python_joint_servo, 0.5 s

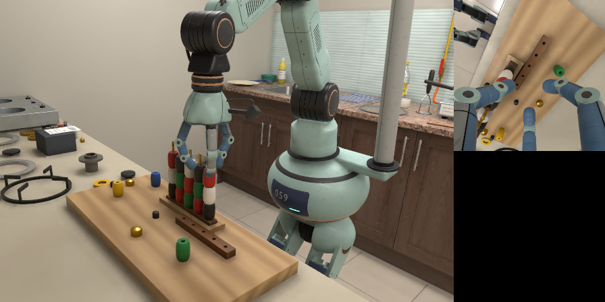R joints -13 20 91 -2 63 12, 489 109 201, -1 -1 -100, 100 2 -1, 44, tips 0 -30 146, 25 14 146, -26 15 146. Torso joints 279. Base. Camera 908 625 450, -64 -70 -31, -74 67 4
arm.servo_j([-0.222, 0.343, 1.587, -0.036, 1.095, 0.213])
arm.gripper.move(0.044)
arm.move_thumb(0.000, -0.030, 0.146)
arm.move_index(0.025, 0.014, 0.146)
arm.move_middle(-0.026, 0.015, 0.146)
torso.move(0.279)
base.move(0.000, 0.000, 0.000)

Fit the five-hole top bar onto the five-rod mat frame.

arm.servo_j([-0.224, 0.493, 1.671, -0.035, 0.851, 0.239])
arm.gripper.move(0.045)
arm.move_thumb(0.000, -0.031, 0.146)
arm.move_index(0.026, 0.015, 0.146)
arm.move_middle(-0.027, 0.016, 0.146)
